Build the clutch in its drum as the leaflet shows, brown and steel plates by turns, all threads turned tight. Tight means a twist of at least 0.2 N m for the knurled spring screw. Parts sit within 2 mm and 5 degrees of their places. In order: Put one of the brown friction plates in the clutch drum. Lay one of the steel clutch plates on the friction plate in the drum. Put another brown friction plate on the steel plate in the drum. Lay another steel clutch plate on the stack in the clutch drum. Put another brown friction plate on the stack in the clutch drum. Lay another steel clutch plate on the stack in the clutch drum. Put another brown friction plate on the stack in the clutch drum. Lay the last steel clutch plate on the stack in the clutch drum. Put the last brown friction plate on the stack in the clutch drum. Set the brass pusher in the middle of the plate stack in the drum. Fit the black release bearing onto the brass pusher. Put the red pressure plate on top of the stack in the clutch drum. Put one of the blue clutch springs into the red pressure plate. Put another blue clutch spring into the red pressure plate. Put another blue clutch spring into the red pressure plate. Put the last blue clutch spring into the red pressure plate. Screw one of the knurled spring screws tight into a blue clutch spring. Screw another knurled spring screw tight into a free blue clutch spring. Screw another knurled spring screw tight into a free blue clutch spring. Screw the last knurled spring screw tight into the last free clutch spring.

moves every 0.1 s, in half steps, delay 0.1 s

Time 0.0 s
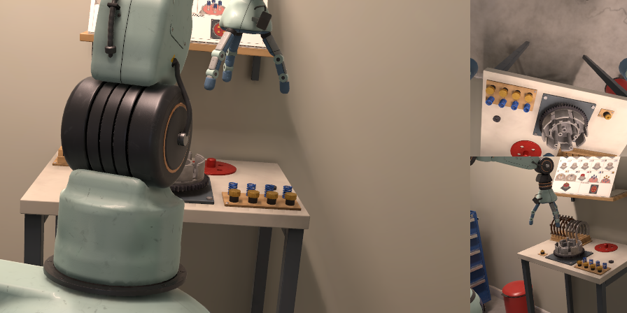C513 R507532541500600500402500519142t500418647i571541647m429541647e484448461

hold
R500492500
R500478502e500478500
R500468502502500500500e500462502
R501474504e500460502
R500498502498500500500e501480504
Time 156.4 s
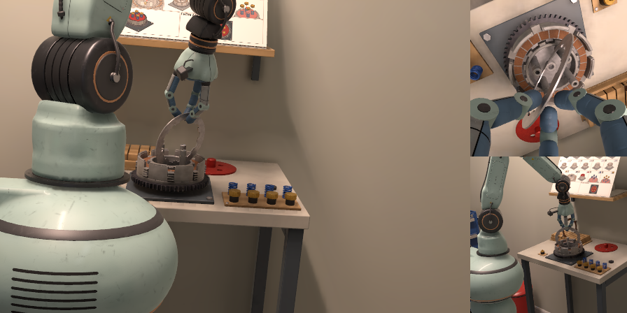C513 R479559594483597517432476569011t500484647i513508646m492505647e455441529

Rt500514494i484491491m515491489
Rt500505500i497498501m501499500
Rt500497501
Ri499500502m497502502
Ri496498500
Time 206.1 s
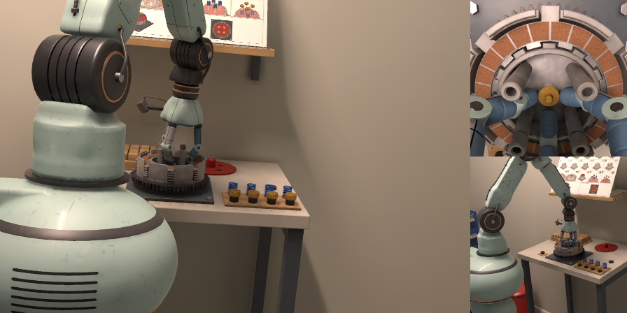C513 R475588600493600499540503592021t500479646i519511647m489506644e460455555

R500484500m496502501
R500476500t500499500m495503501
R500466500m495503501
R500458500
R500458500m498501501
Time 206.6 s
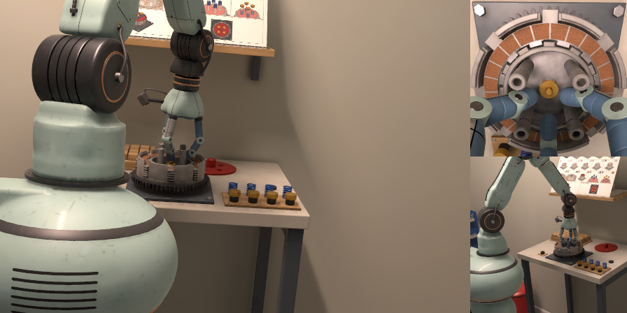C513 R475583600493600499540503592025t500479646i519511647m484509645e459452551

R500468500
R501482502
R501492502
R500498500
hold
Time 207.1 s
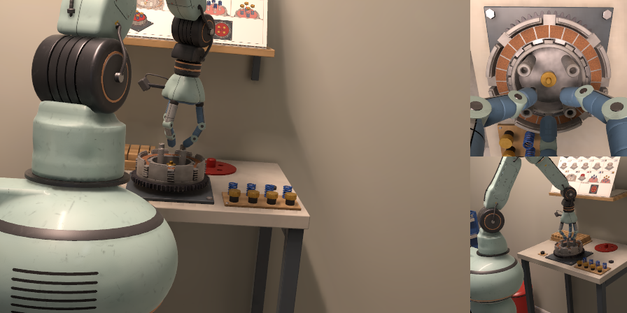C513 R475575600493600499540503592027t500478646i519511647m481511647e457449547

hold
R500496500
R501490502
R501484502
R502480499
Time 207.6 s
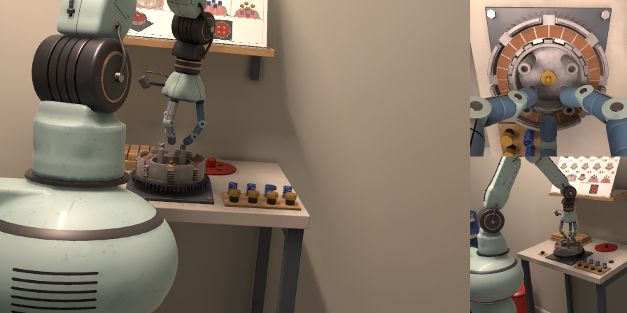C513 R475574600493600500540503592027t500478646i519511647m481511647e457449546

R502482499
R502486499
R500494500
hold
hold
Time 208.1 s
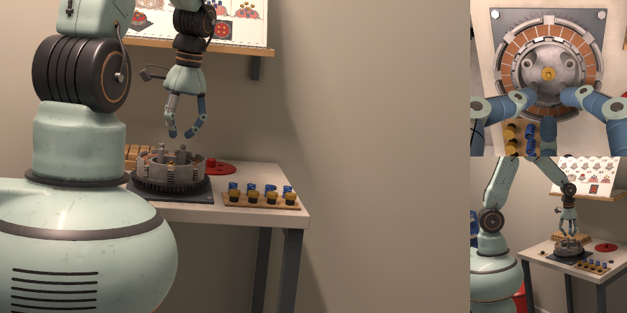C513 R475570600493600499540503592027t500478646i519511647m481511647e456447544

R500500500t500497502i503502501m497502501
Rt500482505i515509504m485509504
Rt500461505i534519505m466520505
Rt500451500i544526500m456526500
Rt500462496i538522495m463522495
Rt500477494m478513494
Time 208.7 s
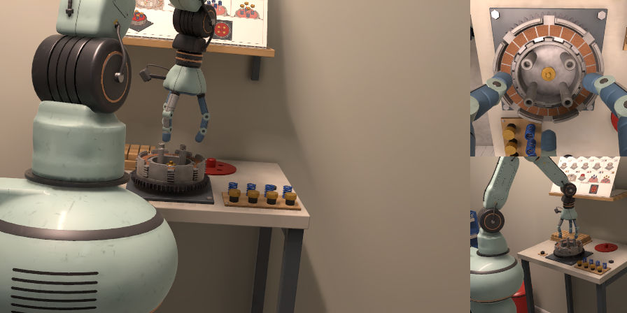C513 R475570600493600499540503592080t500450652i541523652m459524652e457447544

Rt500490497
hold
hold
hold
hold
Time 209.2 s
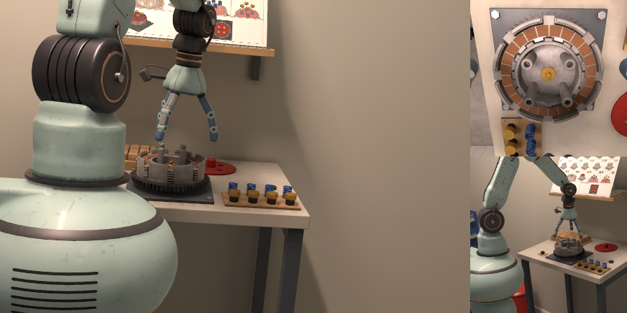C513 R475570600493600499540503592142t500418647i571541647m430541647e457447544

R511502504501494497500t500512500i489494500m510494500
R521504508501488497500
R533506511503484497500t500510500i490494500m510494500
R544508516504478494500t500507499i491495499m509494499
R555514520504472494500t500506500i490494500m510494500
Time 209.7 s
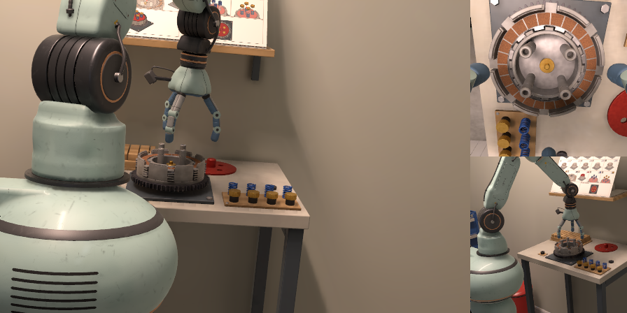C513 R480571602494600500533502594123t500430647i560535647m440535647e458448545

R563518524503468492500t500505500i490494500m510494500
R564522526505468491500t500506500i489494500m511494500
R567526527507466490500t500507500i490494500m510494500
R569530528507464490500t500508500i490494500m510494500
R568532529507464490500t500509499i490494495m510494495
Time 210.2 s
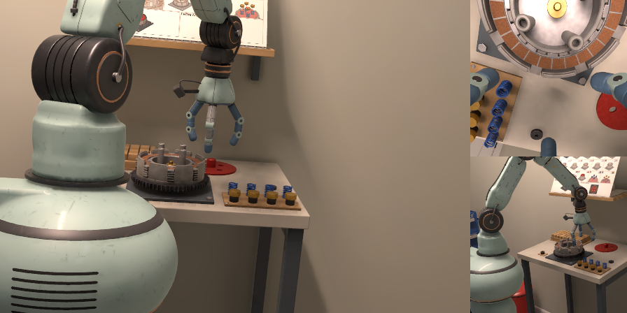C513 R496576608501600503504497600093t500440647i545526647m455526647e466454552

R567532527507464490500t500509500i490494492m510494492
R565532528507466490500t500509500i488493487m512493487
R567534527508466492500t500511496i490494490m510494490
R566534525508466492500t500512492i497498494m504498494
R565534524507466490500t500512489i497498498m503499498
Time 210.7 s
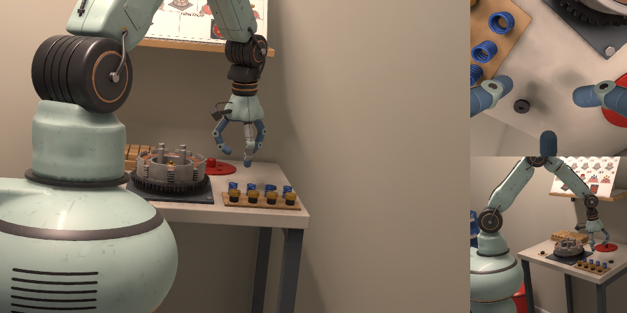C513 R515585616506599510471492595057t500455646i527516634m472516634e476463559

R559534520507468490500t500513490m502499500
R551530517506472493500t500507498i497498499m503498499
R545526513504478494500t500497503i499499500m501499500
R535520511504482494500t500498499
R525514507503488497500t500501496
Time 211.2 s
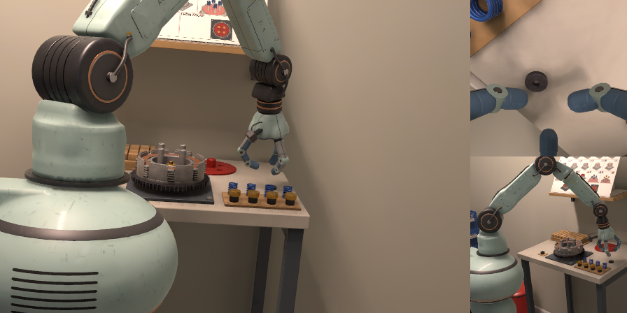C513 R530593622508598517445490583042t500469637i524514632m476514632e485472563

R512508503502494499500t500504495
R503502501502498499500t500504498
Rt500501500i497499499m503498499
Rt500501500i499500500m500500501
R500502500t500501500i500501500m500501500
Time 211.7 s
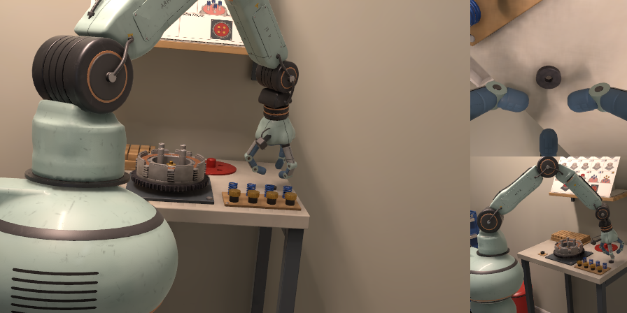C513 R534595623509598519440490579040t500471633i524514632m476514632e488474563

R500512500m499501500
R499524498i501500500
R499530498
R499530498
R500524500
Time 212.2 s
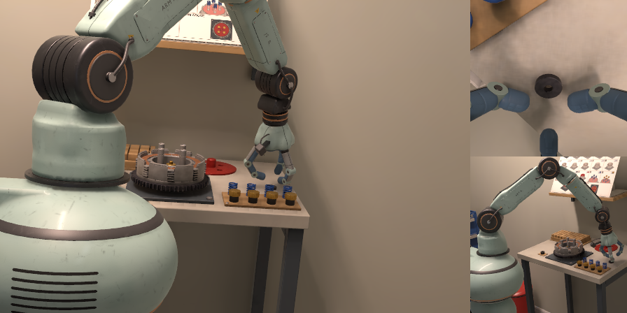C513 R534599622509598519440490579040t500472633i524514632m476514632e489477565

R500516500
R500506500
hold
Rt500506500i495497500m505497500
Rt500501500i499500500m501499500
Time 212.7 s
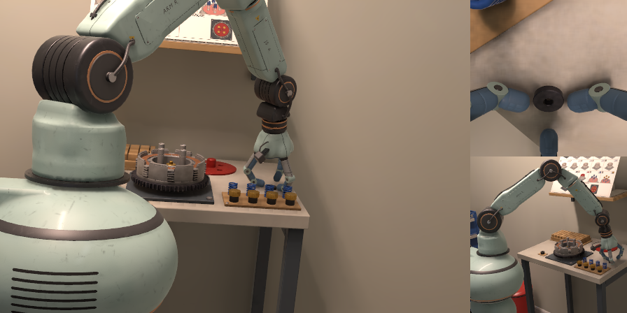C513 R534603622509598519440490579040t500472633i524514632m476514632e490479566

Rt500503498i496498498m504497498
Rt500503500i496498500m504497500
Rm504498501
Rt500498501i501501501m503498501
Rt500499500i500499500
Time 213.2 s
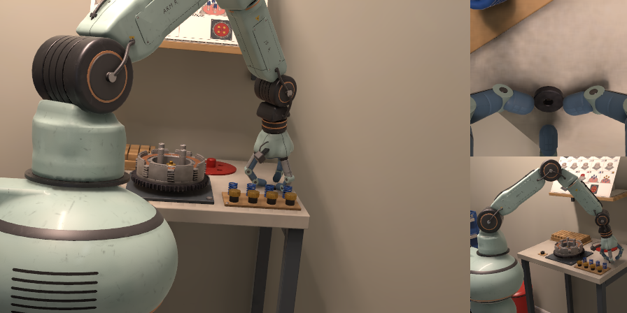C513 R534603622509598519440490579029t500477633i520512632m481511632e489479566

Rt500502499i497497498m503499498
Rt500505498i494496497m505497497
Rt500501500i500500501m502499500
Rt500502499i498498499m501499500
Rt500504498i496495497m502499499
